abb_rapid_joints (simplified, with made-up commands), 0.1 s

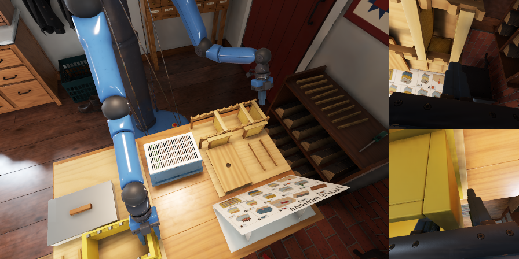R joints 32 38 47 0 -54 -1, 655 -574 82, 43 -26 -86, 52 86 -1, 45. L joints 6 24 86 17 -86 -34, 667 212 170, 43 -25 -87, 50 86 0, 0. Torso joints 720. Base. Camera 804 -547 921, -33 45 -83, 78 63 4
T_ROB_R: MoveAbsJ [32.0,38.0,46.7,0.2,-54.5,-1.0], v10, fine, tool0;
T_ROB_R: g_MoveTo 44.8;
T_ROB_L: MoveAbsJ [6.2,24.1,86.2,17.5,-85.5,-33.9], v10, fine, tool0;
T_ROB_L: g_MoveTo 0.0;
Set_torso [719.9];
Set_base [0.0,0.0,0.0];

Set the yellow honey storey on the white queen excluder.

T_ROB_R: MoveAbsJ [32.0,38.1,46.4,0.1,-54.3,-0.9], v20, fine, tool0;
T_ROB_R: g_MoveTo 4.8;
T_ROB_L: g_MoveTo 0.2;
